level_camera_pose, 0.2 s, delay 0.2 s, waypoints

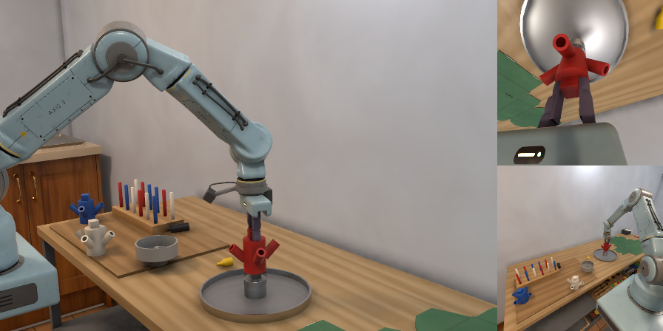R 0 370 1120, 0 100 0, -27 0 96, 23. Base. Camera 521, 0 20 98, 100 3 0
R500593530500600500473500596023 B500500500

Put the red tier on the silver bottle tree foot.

R500597530500600500469500595000 B500499500
